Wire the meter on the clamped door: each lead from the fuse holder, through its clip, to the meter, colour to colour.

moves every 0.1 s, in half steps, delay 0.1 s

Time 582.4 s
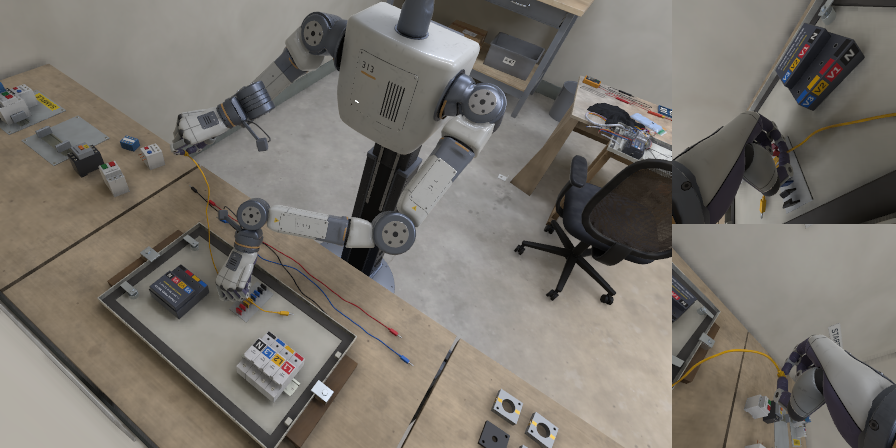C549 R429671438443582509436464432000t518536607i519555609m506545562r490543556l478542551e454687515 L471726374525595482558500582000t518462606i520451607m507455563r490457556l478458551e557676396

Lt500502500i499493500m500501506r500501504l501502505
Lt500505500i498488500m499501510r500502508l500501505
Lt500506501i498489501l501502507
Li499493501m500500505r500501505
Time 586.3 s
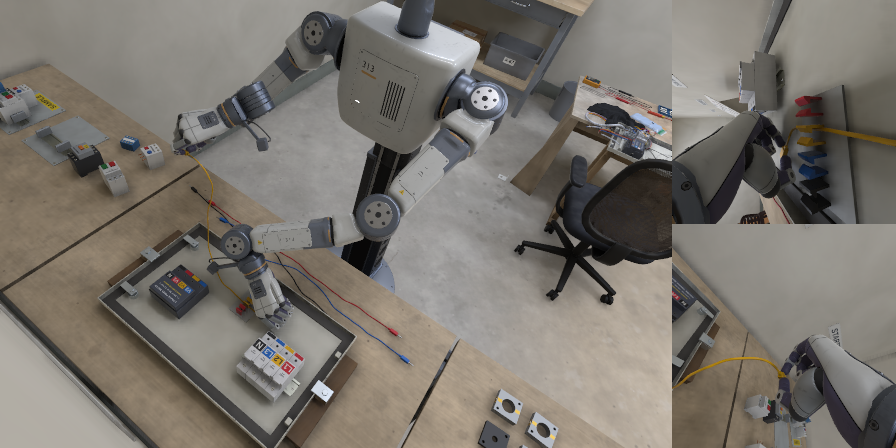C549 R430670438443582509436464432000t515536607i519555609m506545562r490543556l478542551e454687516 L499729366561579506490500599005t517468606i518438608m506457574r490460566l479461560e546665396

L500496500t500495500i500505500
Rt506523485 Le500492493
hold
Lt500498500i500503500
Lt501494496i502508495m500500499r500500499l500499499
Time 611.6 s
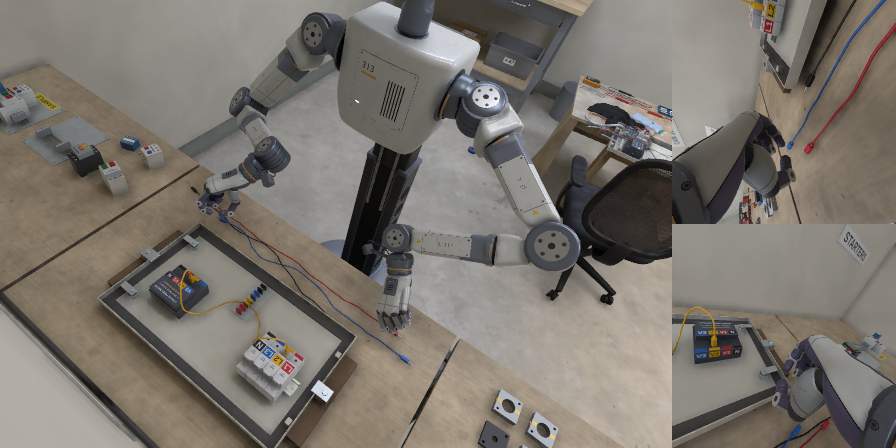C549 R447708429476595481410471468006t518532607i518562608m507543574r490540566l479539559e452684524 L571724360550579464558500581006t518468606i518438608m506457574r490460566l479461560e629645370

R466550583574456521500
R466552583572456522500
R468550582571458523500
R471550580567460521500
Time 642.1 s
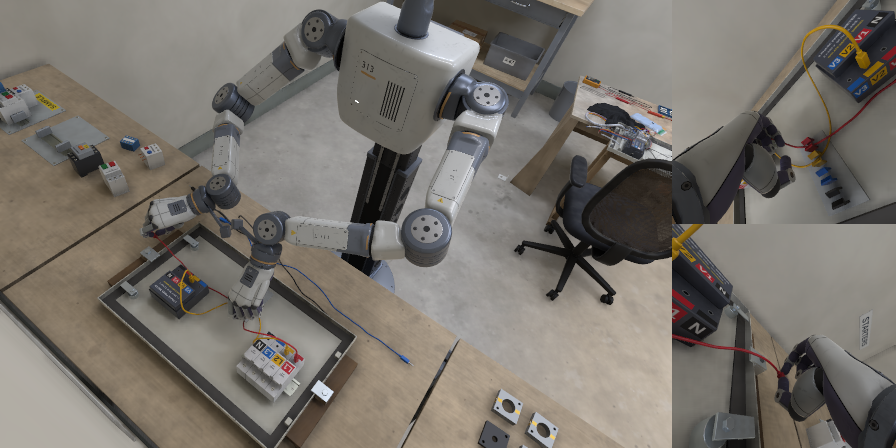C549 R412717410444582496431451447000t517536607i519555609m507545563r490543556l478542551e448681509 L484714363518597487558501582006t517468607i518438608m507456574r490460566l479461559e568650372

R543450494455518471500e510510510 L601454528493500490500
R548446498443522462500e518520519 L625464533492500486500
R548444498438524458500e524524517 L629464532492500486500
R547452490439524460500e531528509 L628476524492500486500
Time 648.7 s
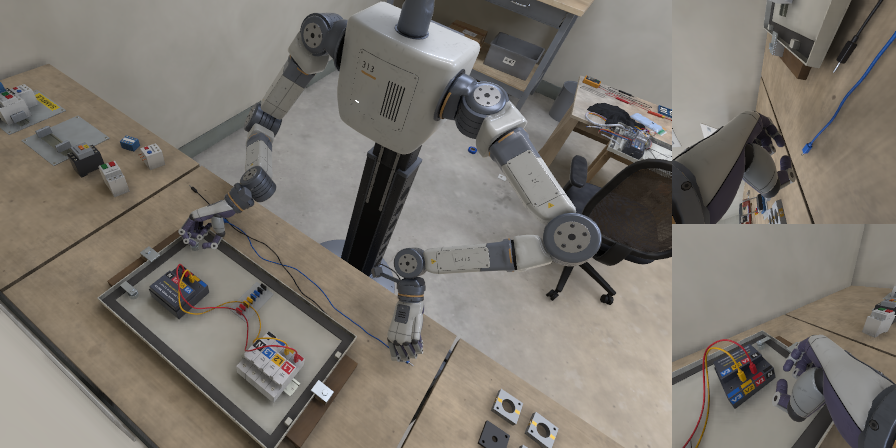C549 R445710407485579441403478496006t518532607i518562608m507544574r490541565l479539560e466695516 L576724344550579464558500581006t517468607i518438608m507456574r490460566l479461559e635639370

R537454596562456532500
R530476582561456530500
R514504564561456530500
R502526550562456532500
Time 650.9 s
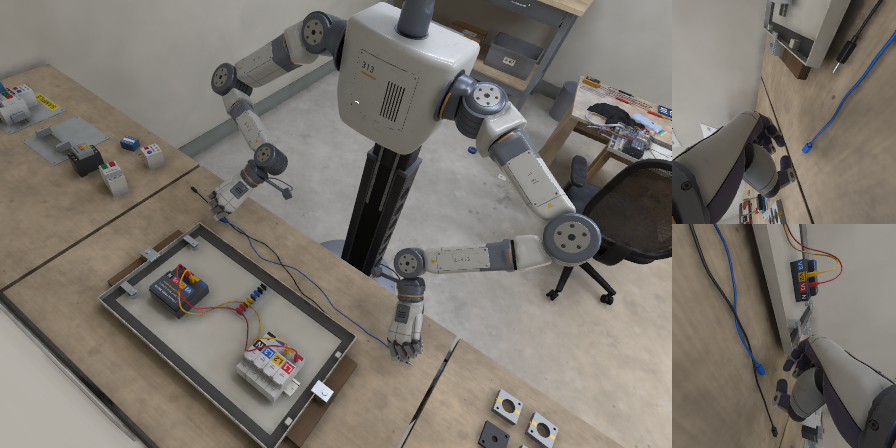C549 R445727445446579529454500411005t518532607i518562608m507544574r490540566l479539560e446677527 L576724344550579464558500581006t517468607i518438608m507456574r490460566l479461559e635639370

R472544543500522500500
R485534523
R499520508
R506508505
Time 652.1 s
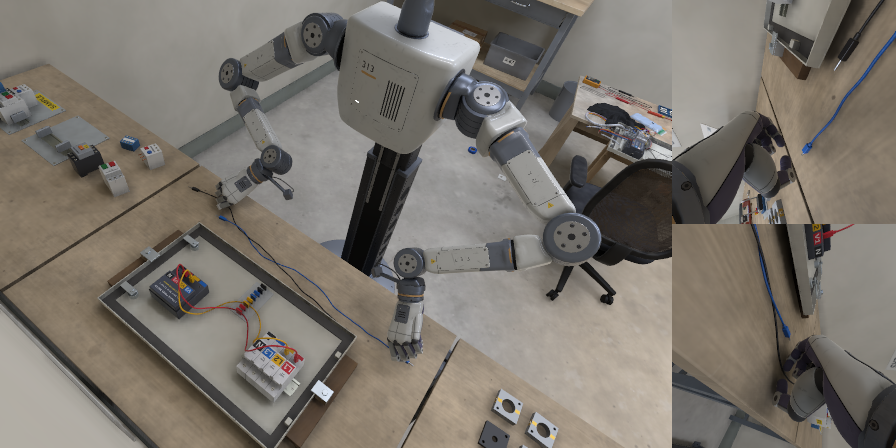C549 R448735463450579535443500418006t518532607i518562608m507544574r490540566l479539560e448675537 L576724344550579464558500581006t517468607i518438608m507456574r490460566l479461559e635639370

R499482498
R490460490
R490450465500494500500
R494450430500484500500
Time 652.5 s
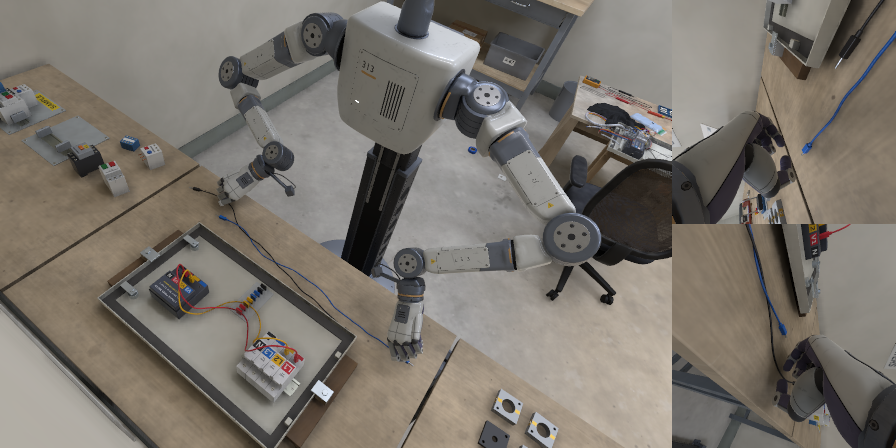C549 R447729461449579535444500417006t518532607i518562608m507544574r490540566l479539560e446674537 L576724344550579464558500581006t517468607i518438608m507456574r490460566l479461559e635639370

R503464404500478500500
R510480401500478500500e497522431
R511494426500484500500
R506498464
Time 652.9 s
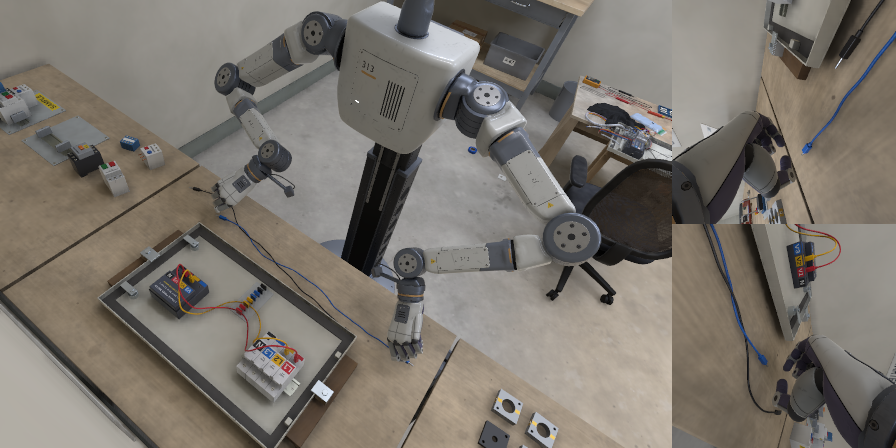C549 R448724443445579528455500411006t518532606i518562608m507544574r490540566l479539560e446678525 L576724344550579464558500581006t517468607i518438608m507456574r490460566l479461559e635639370

R501500492
hold
hold
R496526505500496500500 L502524496500504500500e493502497
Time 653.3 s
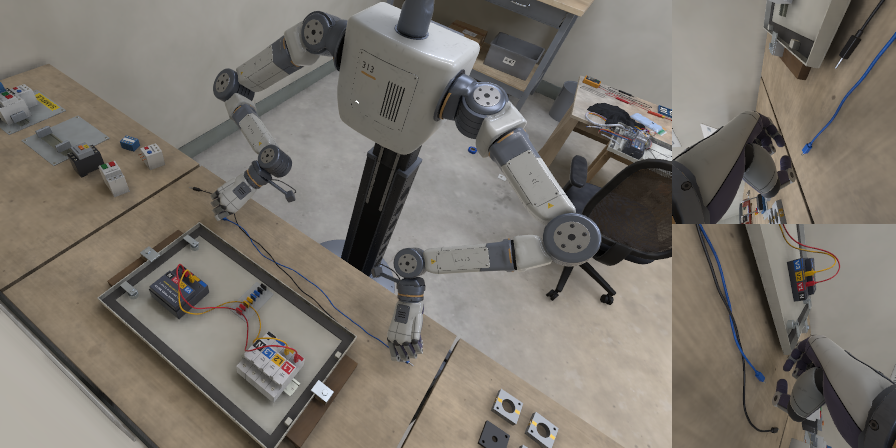C549 R448724442445579527456500410006t518532607i518562608m507544574r490540566l479539560e446678524 L576724344550579464558500581006t517468607i518438608m507456574r490460566l479461559e635639370

R494550509500494500500 L503546493500506500500e486514498
R494558512 L502554496e485516496
R497546507 L500544500
R500532500 L500530500
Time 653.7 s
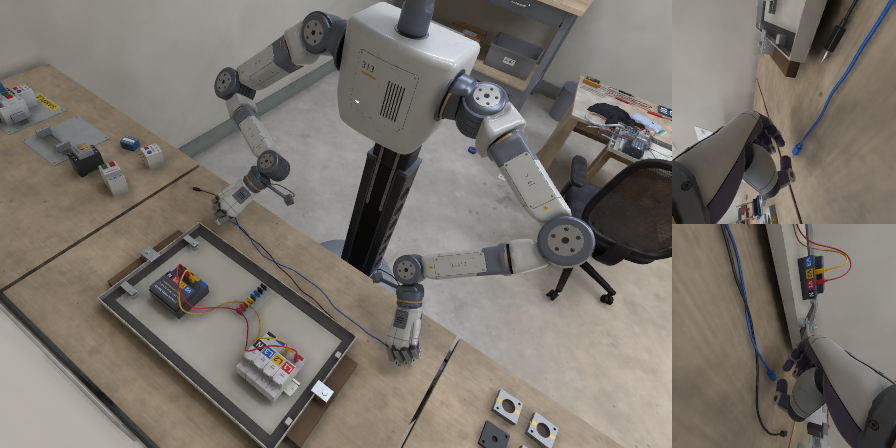C549 R447732443444579526458500409006t518532606i518562608m507544574r490540566l479539560e447678526 L577732343549579463560500580006t517468607i518438608m507456574r490460566l479461559e632642370

R502520499 L500522500
R502510499 L500510500
hold
Lt501500500
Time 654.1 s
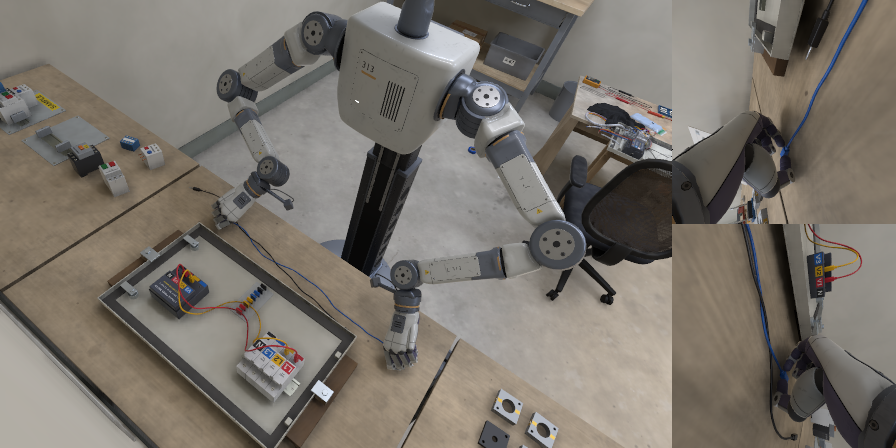C549 R447735443444579525458500409005t517533606i518562608m507544574r490540566l479539560e448679526 L577735343549579463560501580006t517468606i518438607m507456574r490460566l479461559e631644370

hold
Li500501501
R498502501 L500502500
R498498501 L500498500
Rt500504500i500495500 Lt500495500i500505500
R500498500i501495500 L501498502
Rt500504500i501495500 Li501506500
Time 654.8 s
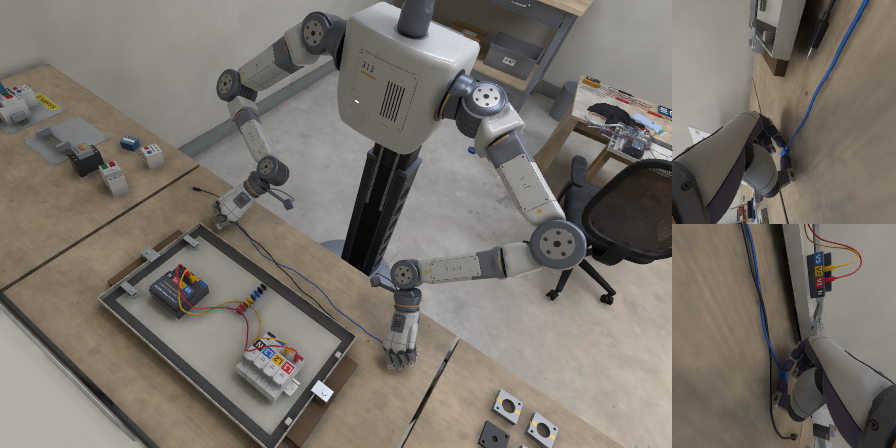C549 R447735443444579526458500409001t517535606i518558608m507544574r490540566l479539560e448679526 L576735343549579463560500580001t517464606i518442608m507456574r490460566l479461559e632643370

Ri501495500 Lt500501500i500503500
Rt501502498i501496497l500500499 Lt501494496i502508495m500500499r500500499l500500499
Rt502511492i503488491m500500497r500500498l500500498 Lt502485489i503515488m500500497r500500497l500500498
R500500500t503520486i504481485r500500497l501500497 Lt503478484i505520483l501500497
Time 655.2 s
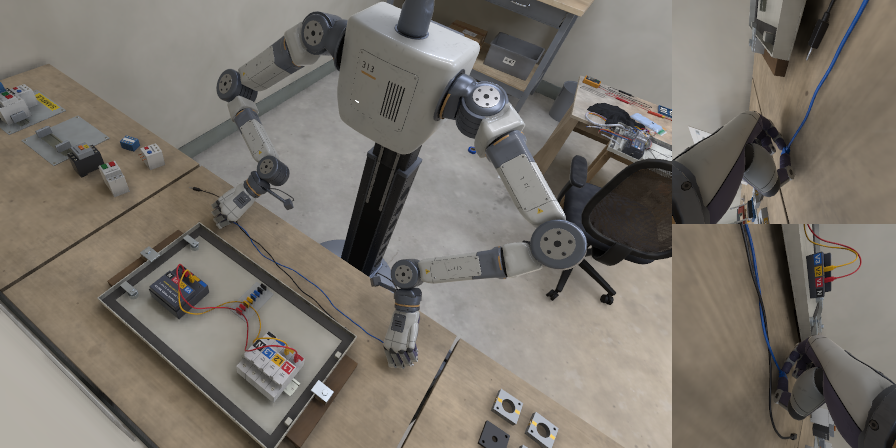C549 R447735443444579526458500409000t518536606i519556607m507544573r490540565l479539559e448679526 L577735343549579463560500580000t518464606i519444608m507456573r490460564l479461558e632643370

Rt503522485i505480485m500500497r500500497 Lt503479485i504520484m500500497r500500497
Rt503523485i505479485m500500497r500500497l501500497 Lt503477485i504522484m500500497r500500497l501499497
Rt503523484i505478484m500500497r500500497 Lm500500497
Rm500500497r500500497l500500498 Li505522483m500500497r500500497l500500498
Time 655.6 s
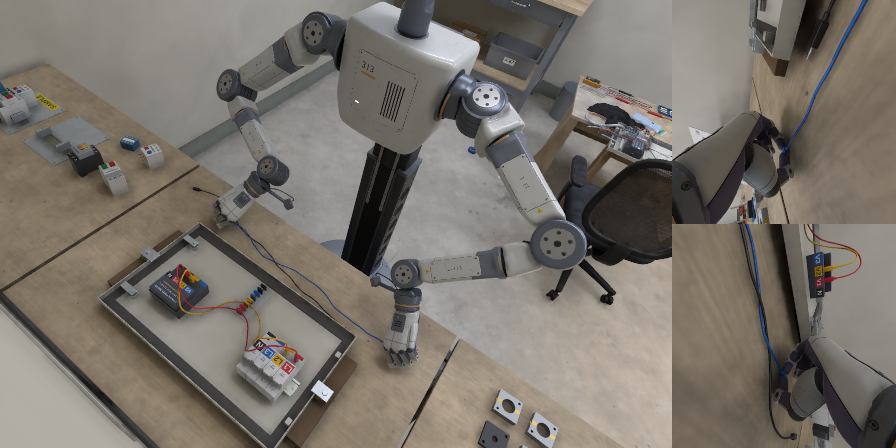C549 R447735443444579525458500409000t518536606i519556608m507544569r490540561l479539555e448679526 L577735343549579463560500580000t517463606i519444608m507456569r491460561l479460555e632643370

Rm500500497r500500497l500500498 Li505522482m500500497l500500498
Lt504477484m500500497r500499497l500500498
R500498500m500500497r500501498l500501498
R500494500 L500494500m500500497r499499498l500499499
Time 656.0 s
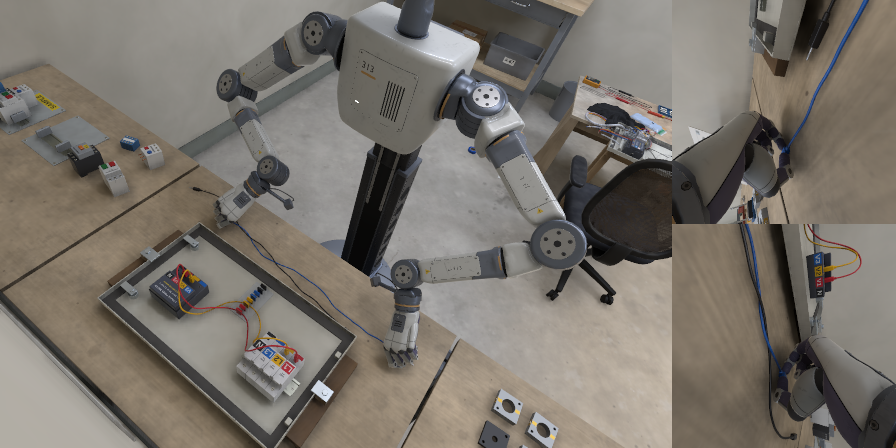C549 R447735443444579526458500409000t518536606i519556608m507544565r490540558l479540553e448679526 L577735343549579463560500580000t517463606i519444609m507456565r491459557l479460552e632643370

R501488502m500500497r500501498l500501498 L501486502
R504480505500502500500 L505478506
R507476513500506500500 L512476516m500499499r500498499l500499499
R514482522500510500500m500501499r499501499l500501499 L524482530500498500500
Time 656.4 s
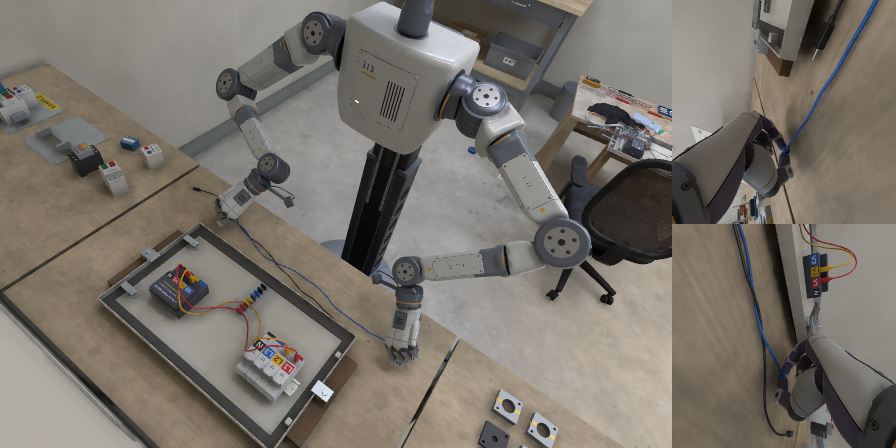C549 R448732444445579526457500410000t518536606i519556608m507544563r491541557l478541551e447678527 L578731345549579463560500580000t517463606i519444609m507456563r490458557l478459552e634642371

R521488532500512500500 L532488541500496500500
R524494537500514500500 L538494549500494500500
R524494540500516500500r500502500 L540496552500494500500e523496511
R524496540501516502500 L543496553500494500500
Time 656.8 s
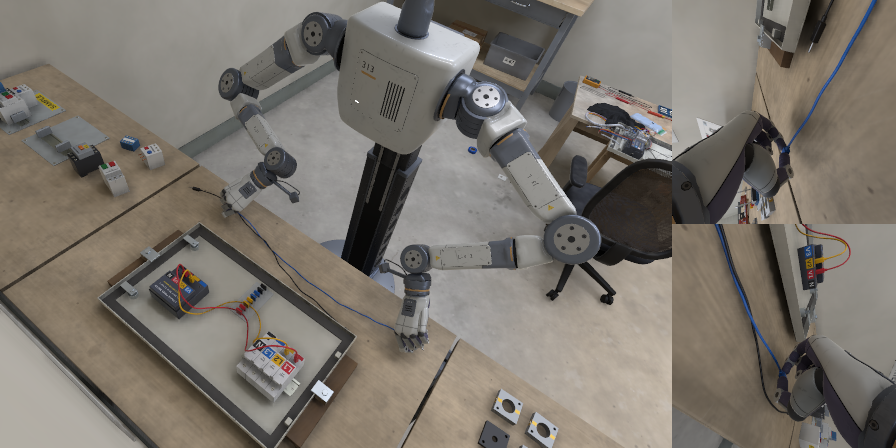C549 R453729453448579532447500415000t518536606i519556608m507545562r490543556l478542551e449680529 L586729355550579465557500582000t517463606i519444609m507455562r490457556l478459551e640641373

R522494538501516502500 L541494550500494500500
R522484534500514500500e504504505 L534484544
R517468527500512500500e498498501 L527468537502496499500
R512444516 L515444524
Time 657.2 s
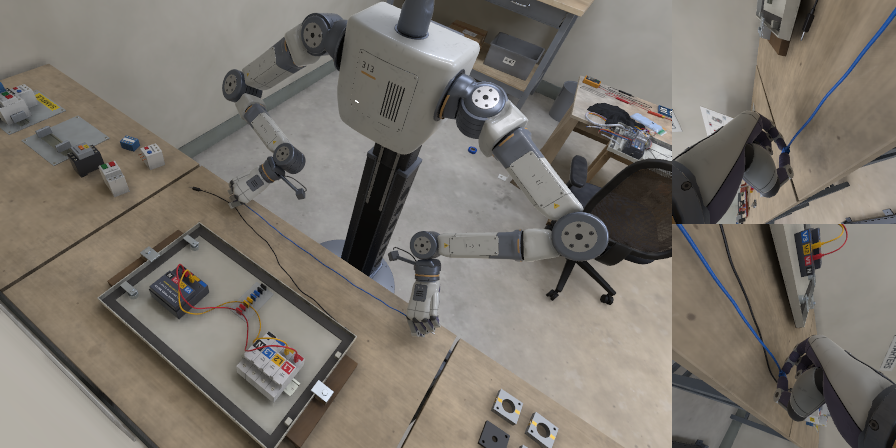C549 R457725459450579536440499420000t518536606i519556608m507545562r490543556l478542551e450681531 L592725363551579466555500584000t517463606i519444609m507455562r490457556l478459551e645640376

R507428507502504499500 L505426511
R503420500 L501420504
R505420496e516518491 L500422503
R505434496e549544507 L497436502
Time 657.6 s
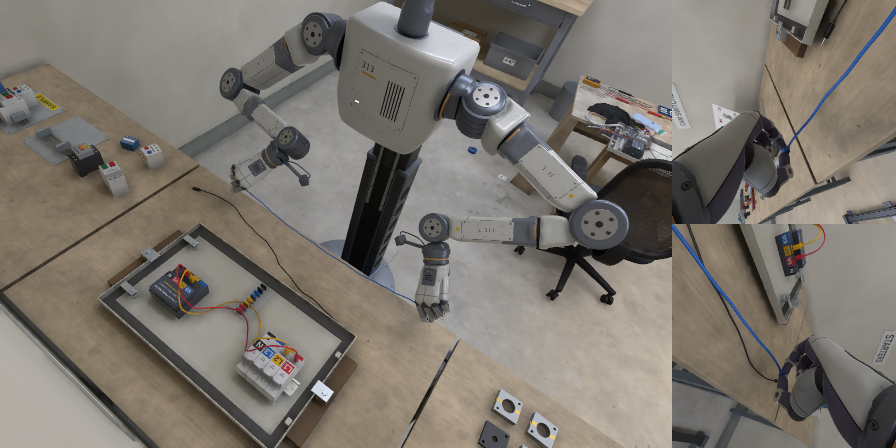C549 R458710459451579537439500420000t518536606i519556608m507545562r490543556l478542551e450681529 L592709365551579467555500584000t517463606i519444609m507455562r490457556l478459551e652633379

R503456500e567554514 L498454501
R500476503e548536512 L500476500
Re522516504 L500492500
R499498498
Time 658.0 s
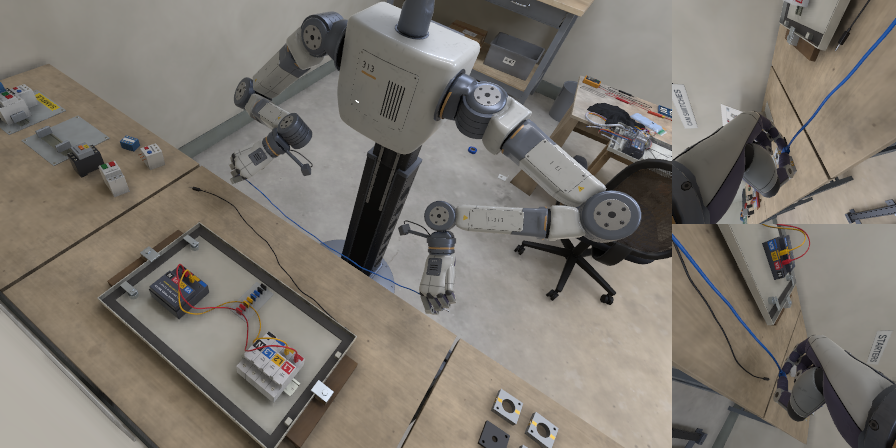C549 R458705459451579537439500421000t518536606i519556608m507545562r490543556l478542551e459688531 L592705365552579467554500584000t517463606i519444609m507455562r490457556l478459551e654631381

hold
hold
hold
hold
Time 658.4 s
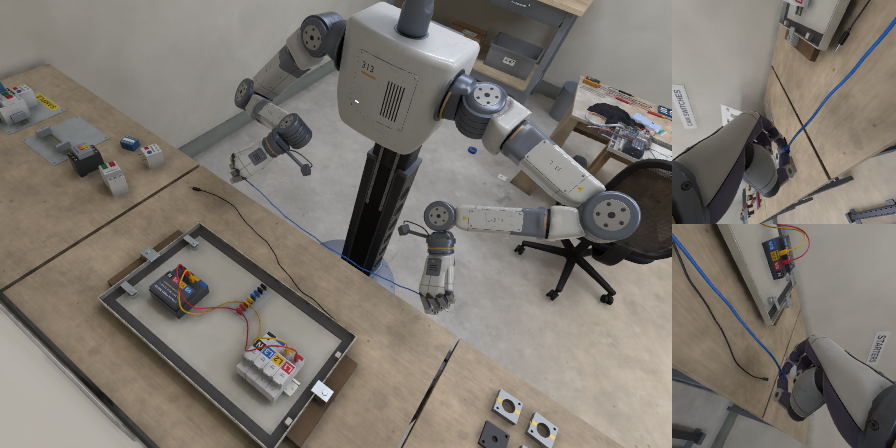C549 R458705459451579537439500421000t518536606i519556608m507545562r490543556l478542551e459688531 L592705365552579467554500584000t517463606i519444609m507455562r490457556l478459551e654631381

hold
Le505510506
Le511516512
Le511520515
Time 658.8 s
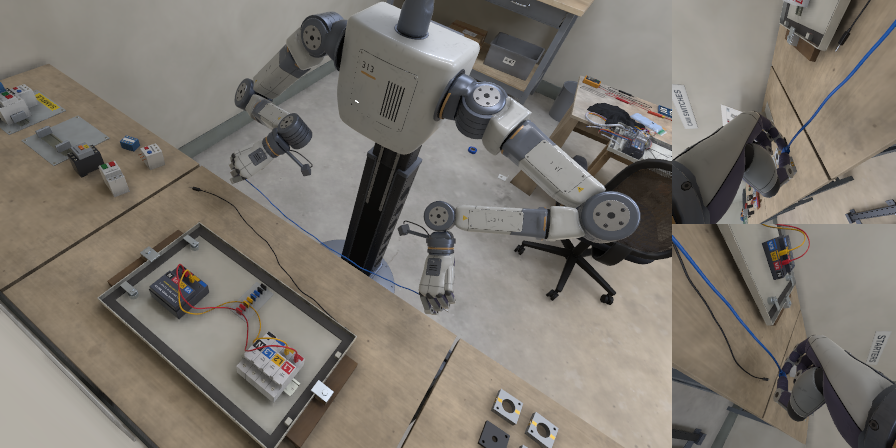C549 R458705459451579537439500421000t518536606i519556608m507545562r490543556l478542551e459688531 L592705365552579467554500584000t517463606i519444609m507455562r490457556l478459551e655633382

L500498500e511514512
Le509518513
hold
Le509516513
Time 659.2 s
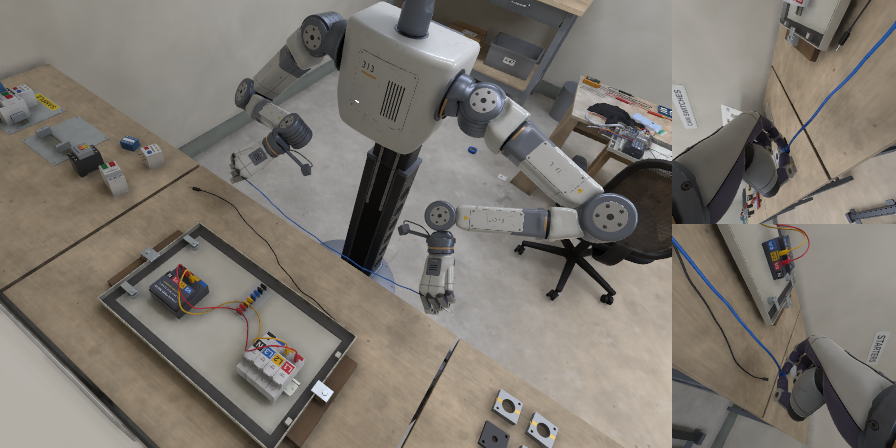C549 R458705459451579537439500421000t518536606i519556608m507545562r490543556l478542551e459688531 L592705365552579467554500584000t517463606i519444609m507455562r490457556l478459551e656636384

Le509516513
Le511518515
Le511518515
L500500500
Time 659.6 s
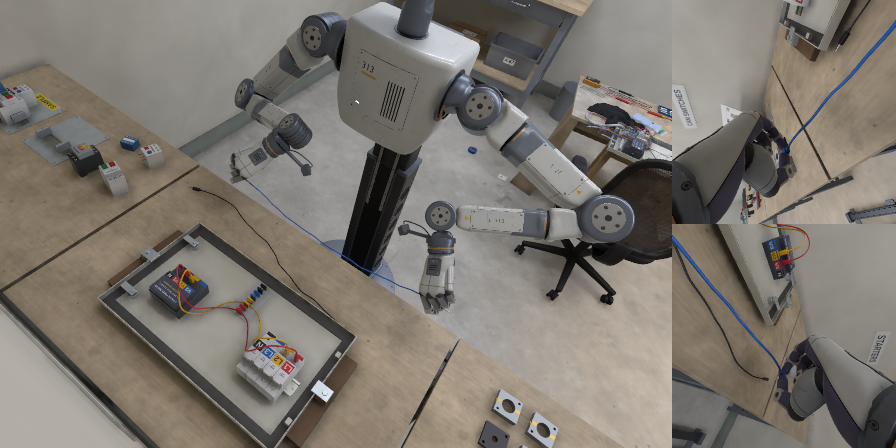C549 R458705459451579537439500421000t518536606i519556608m507545562r490543556l478542551e459688531 L592705365552579467554500584000t517463606i519444609m507455562r490457556l478459551e658639387

Le508518514
Le510522517
Le510526520
Le507522517
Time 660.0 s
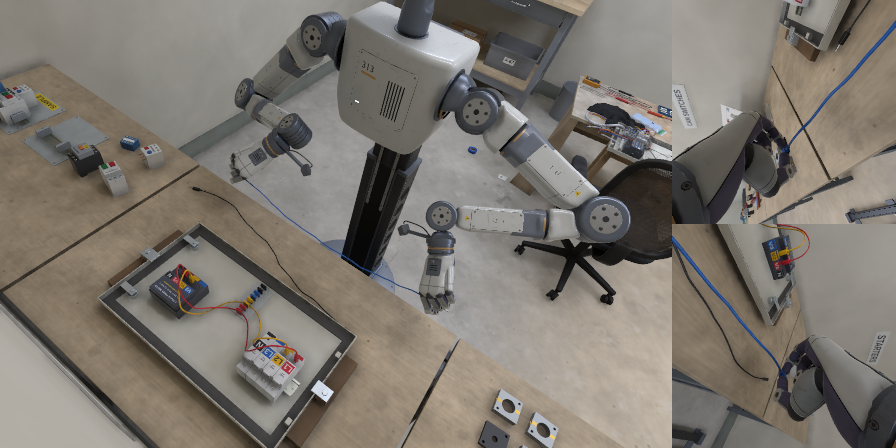C549 R458705459451579537439500421000t518536606i519556608m507545562r490543556l478542551e459688531 L592705365552579467554500584000t517463606i519444609m507455562r490457556l478459551e660643390

R499498498498500501500 L499500498498500501500e507522517
R491490491497500502500e507504500 L487494492496494508500e498528511
R480478482492502503500e516512496 L471488484492486516500
R464456467488504504500e528524485 L443478469486472532500
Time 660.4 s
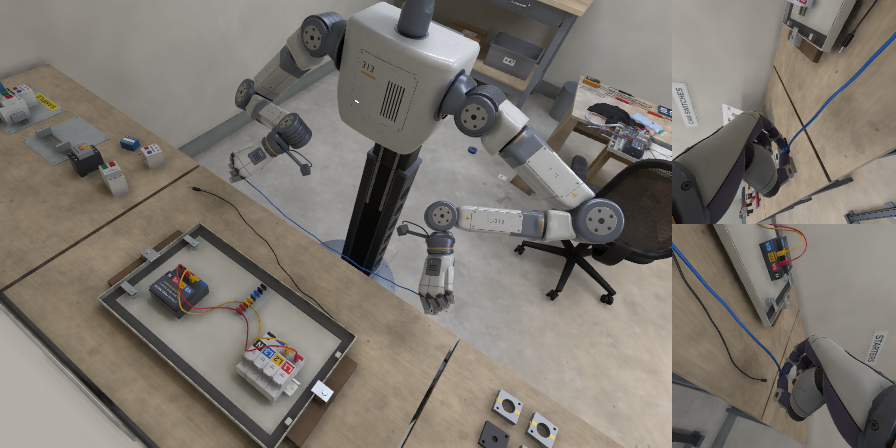C549 R457703457450579536439497421000t518536606i519556608m507545562r490543556l478542551e461689531 L589704363549581467551504586000t517463606i519444609m507455562r490457556l478459551e660649392

R447438454482504506500e534530468 L420472457481460546500
R435426444477504506500e515520452 L404466449477452554500
R431422441474504509500 L398464448477450556500t505477484
R433422445474506509500 L395468450476450559500
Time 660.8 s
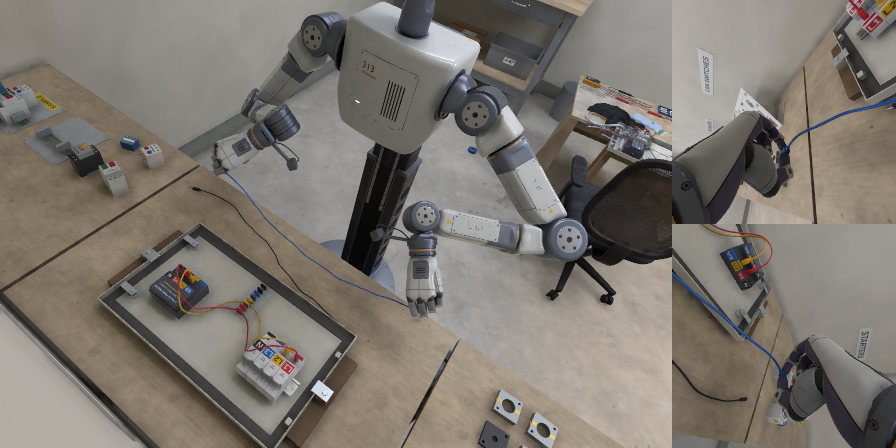C549 R443688445448582524437482425000t518536606i519556608m507545562r490543556l478542551e464693522 L569697353526590467511532594000t517464606i519444608m507455562r490457556l478459551e644668390

R439426453477506509500 L391474455474450560500
R449434470479504508500 L389490469473448559500
R459442485480502507500 L383502478473448559500e350594544
R466448497482502506500 L380516488474448560500e342590567
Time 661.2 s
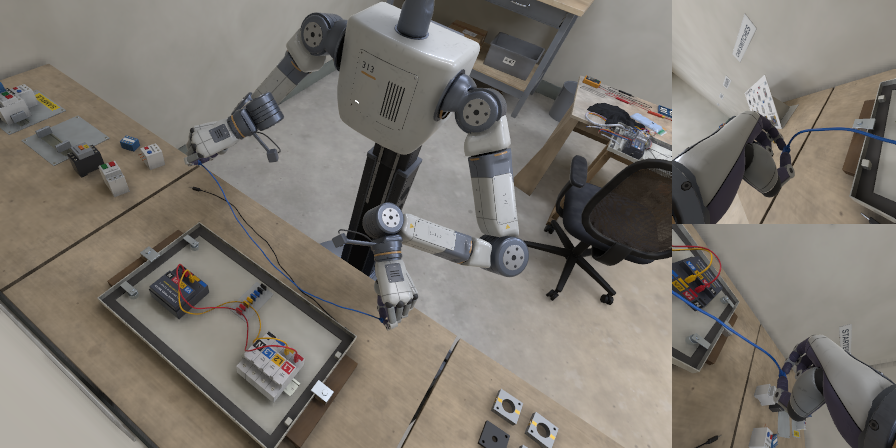C549 R434676439445582515436470430000t518536606i519556608m507545562r490543556l478542551e459691515 L548695346505590457469542585000t519464606i519444608m507455562r490457556l478459551e617686394

R468450503482504506500 L379522493476450559500e344564568
R469452505482504506500 L378524494475450558500e351534556
R469454505485504506500 L375522494473448559500e352512548
R469452505485504506500 L374524492474448560500e349496547
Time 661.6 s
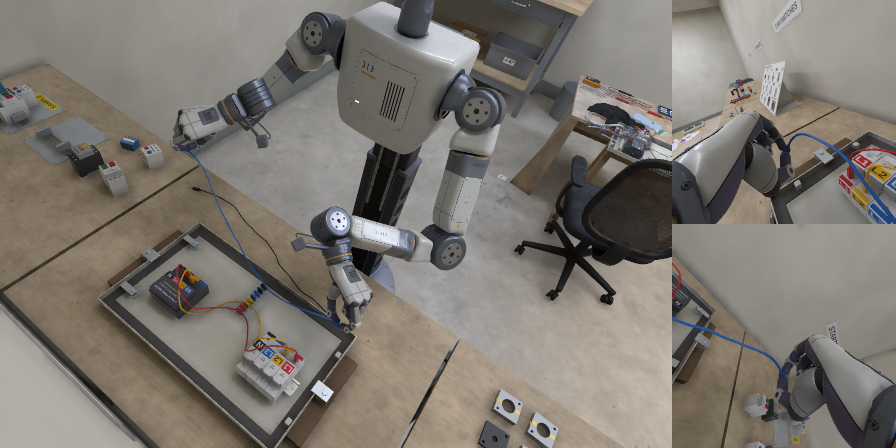C549 R428666440442581507435460435000t518536606i519556608m507545562r490543556l478542551e456688515 L524699344489580442427533560000t519464606i519444608m507455562r490457556l478459551e587695406

R469452505484504504500 L374524492474450560500e357476534
R472458505484502504500 L391528492480458551500e384460510
R476464505488502504500 L415532492483466542500e411454493
R485472506 L449536490490478524500e447462484
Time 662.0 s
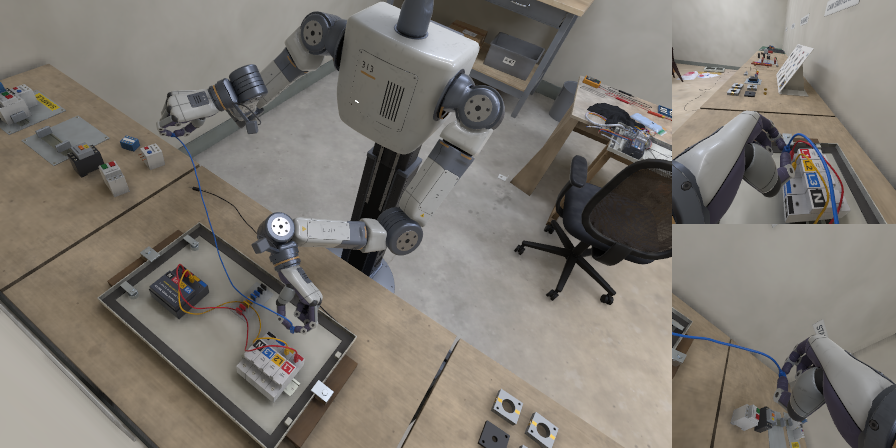C549 R422658441440580500435452441000t518536606i519556608m507545562r490543556l478542551e454686514 L501704342483565426405510531000t519464606i519444608m507455562r490457556l478459551e563689409

R489478505497502502500 L475538489497490512500e476476483
R494486505 L492532489e494488485
R497492502 L497522492e501492487
L499512498e501496492
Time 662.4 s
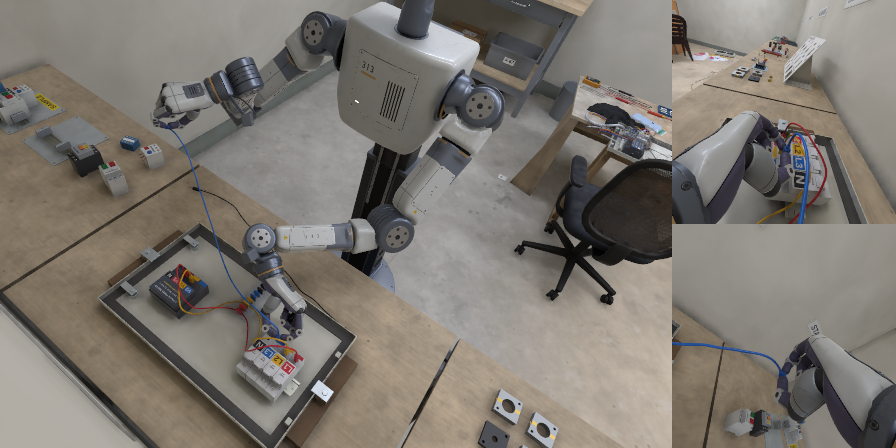C549 R420655441439579500435450442000t518536606i519556608m507545562r490543556l478542551e452685514 L497710340483563424404505526000t519464606i519444608m507455562r490457556l478459551e559685406

R498500501
hold
hold
hold
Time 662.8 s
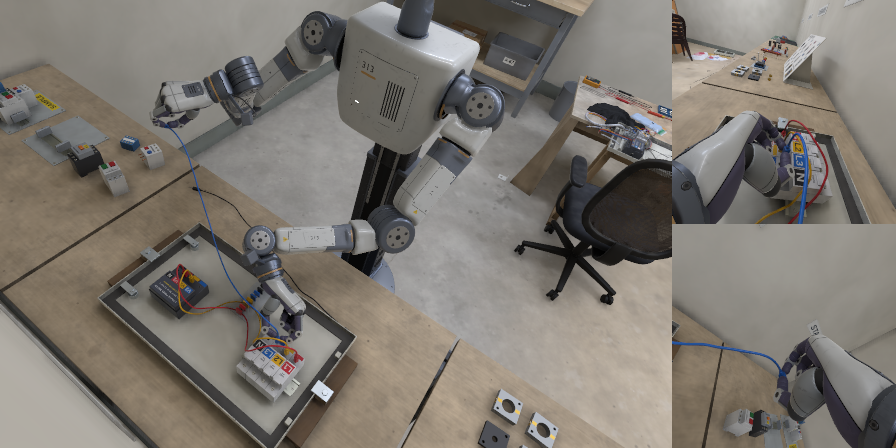C549 R420655441439579500435450442000t518536606i519556608m507545562r490543556l478542551e452685514 L497711340482563424404505526000t519464606i519444608m507455562r490457556l478459551e559685406

hold
hold
hold
hold
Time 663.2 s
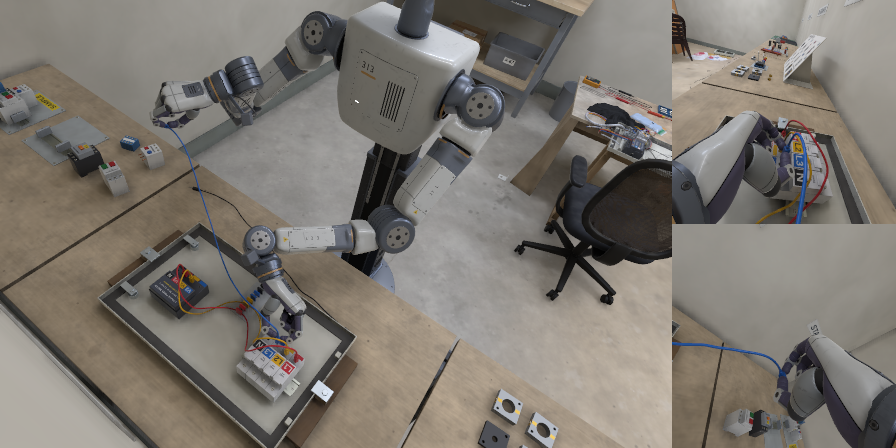C549 R420655441439579500435450442000t518536606i519556608m507545562r490543556l478542551e452685514 L498711340482563424404505526000t519464606i519444608m507455562r490457556l478459551e559685406

L500508500
L500514500e501498494
L501516502e501496492
Rt502523483i505478482 L500512500e503494490
L500514500e500496493
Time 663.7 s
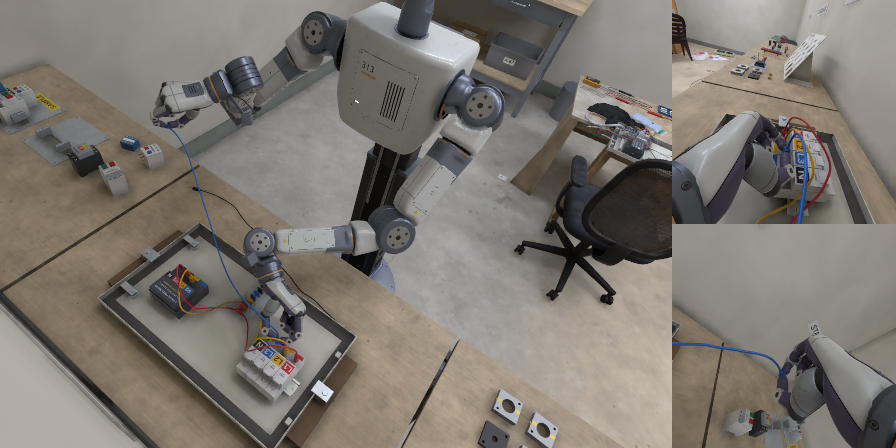C549 R420655441439579500435450442000t518536606i519556608m507545562r490543556l478542551e452685514 L498713340483563424404505526000t519464606i519444608m507455562r490457556l478459551e560684405

L500514500e500496493
Le501498494
L500506500
hold
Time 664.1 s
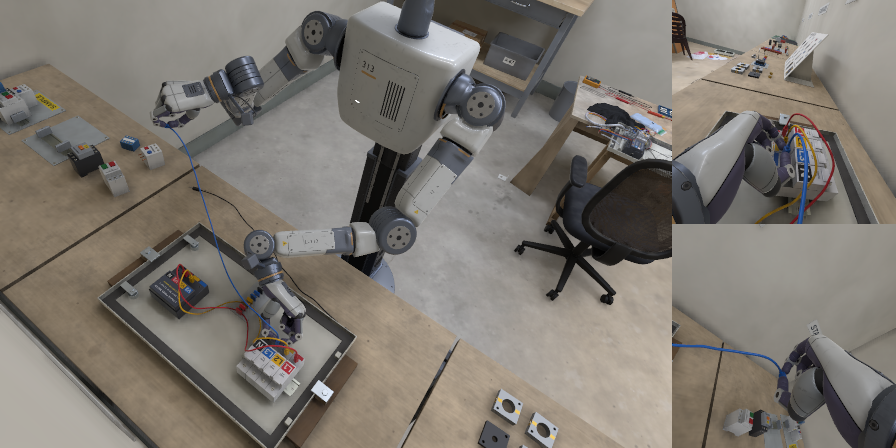C549 R420655442439579500435450442000t518536606i519556608m507545562r490543556l478542551e452685514 L498714340482563424404505526000t519464606i519444608m507455562r490457556l478459551e560684403

hold
L500510500
L499516498e499496496
L499518498e500494493
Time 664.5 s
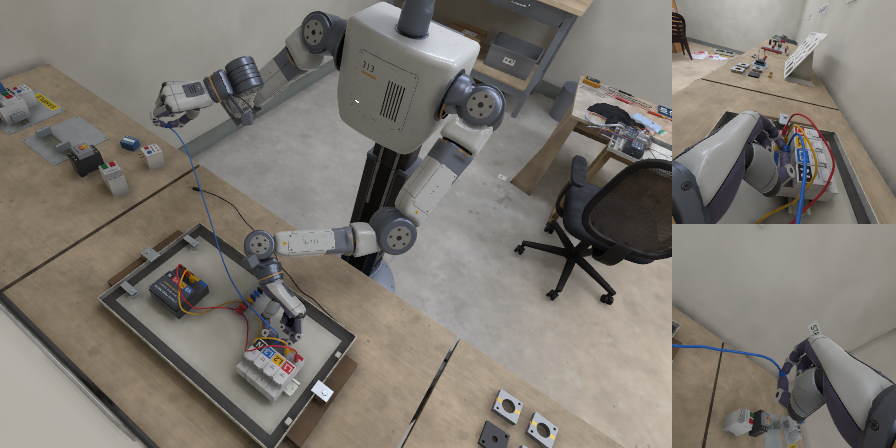C549 R420655442439579500435450442000t518536606i519556608m507545562r490543556l478542551e452685514 L498715340482563424404505526000t520464606i519444608m507455562r490457556l478459551e560684403

L500520497e500494490
L499518498e500496493
L499520498e499496496
L499522498t500478485i506522482e498496497
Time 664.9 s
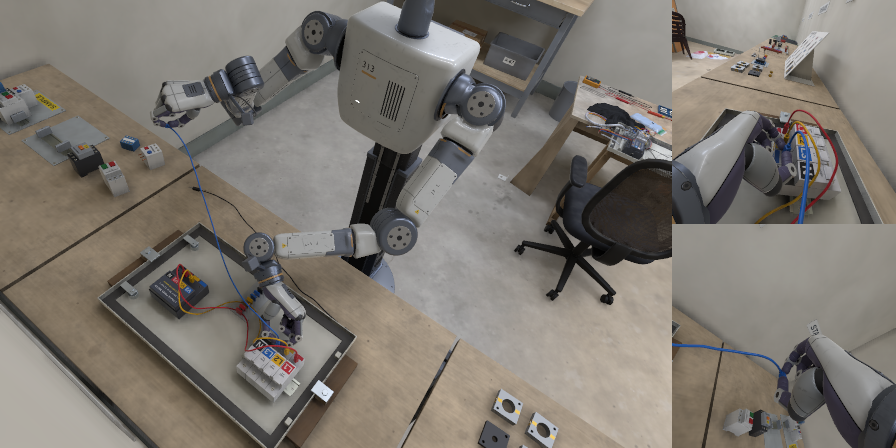C549 R420655442439579500435450442000t518536606i519556608m507545562r490543556l478542551e452685514 L498717340482563424404505526000t522463606i519444608m507455562r490457556l478459551e560682401

L499522498e498496497
L499518498e499498498
hold
hold
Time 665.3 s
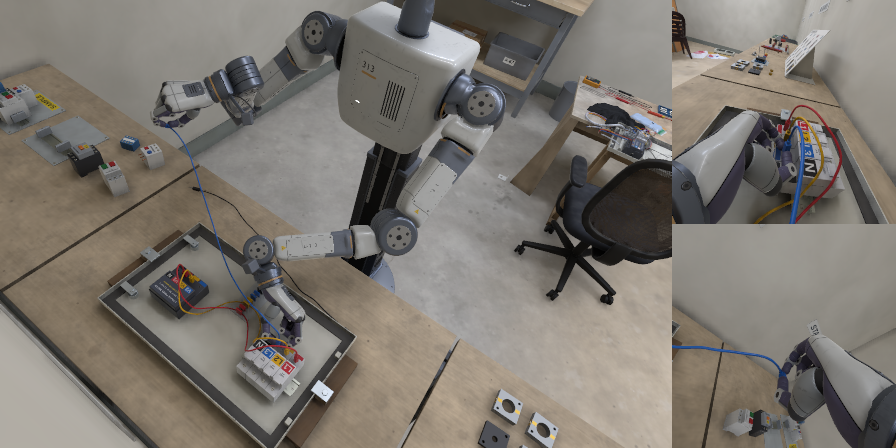C549 R420655442439579500435450442000t518536606i519556608m507545562r490543556l478542551e452685514 L498719340482563424404505526000t521464606i519445607m507455562r490457556l478459551e560682401

hold
L500508500t499482489i504517488
L500504500t499494497i501507497
L500502500t500501500i500499500
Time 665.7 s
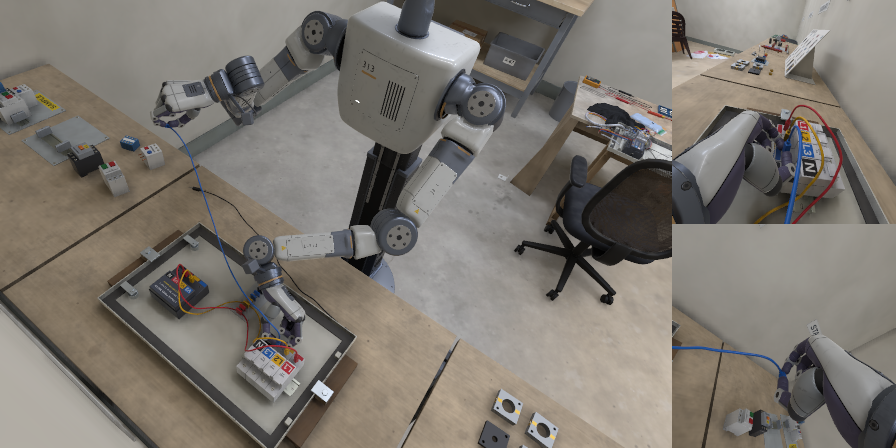C549 R420655442439579500435450442000t518536606i519556608m507545562r490543556l478542551e452685514 L498719340482563424404505526000t521464606i519445608m507455562r490457556l478459551e560682401

L499498498500500500500t500503500i499497500
L499482496t500504501i499496500
L500464493t496498500i500502500m499502512r500503510l501502509
L500460493t497493498i501506498m499502510r500502508l501502507
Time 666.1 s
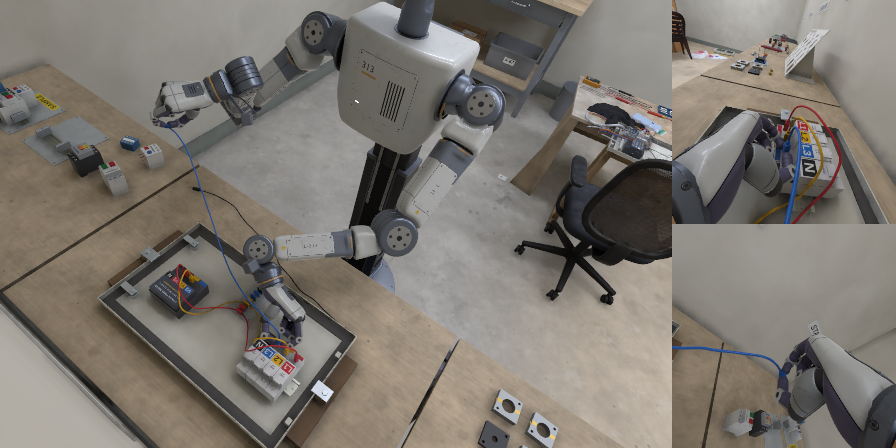C549 R420655441439579500435450442000t518536606i519556608m507545562r490543556l478542551e452685514 L498716339482563424404505527002t520466607i518442608m507456565r490458558l479460553e560681400

L501470494t498490495i502509496m500500504r500501503l500501503
L500484497t501490495i502509495m500500497r500500497l500500498
L499494498t500492496i501507496r500500497
L500508500t501493497i501506497m500500497r500500497l501499498
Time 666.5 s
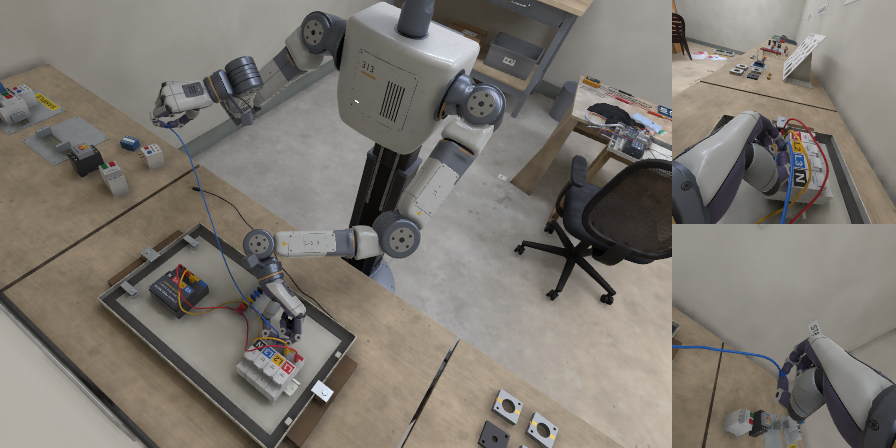C549 R420655441439579500435450442000t518536606i519556608m507545562r490543556l478542551e452685514 L498712339482563424404505526000t518461605i520447606m506457569r490460561l479461556e561681398

L500516500m500500497l501499498
L501524502m500500497r500499497l501499498
L501530502m500500497l500500498
L503534500t500493497m500499498r500499498l500500498
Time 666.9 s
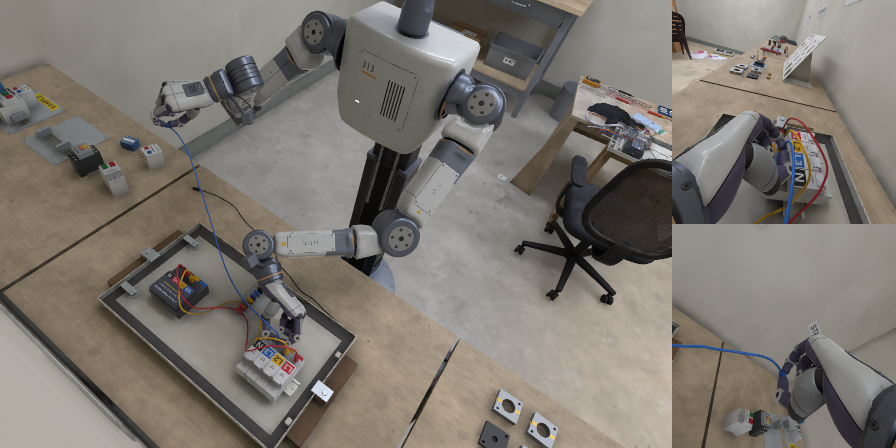C549 R420654442439579500435450443000t518536606i519556608m507545562r490543556l478542551e452685514 L497713339482562424404504526000t519460604i520447605m506457565r490459558l479460553e560681399

L503538498i500506498l500499498
L506536498m500499499r499499499l500499499
Lm500499499
Lr499499499
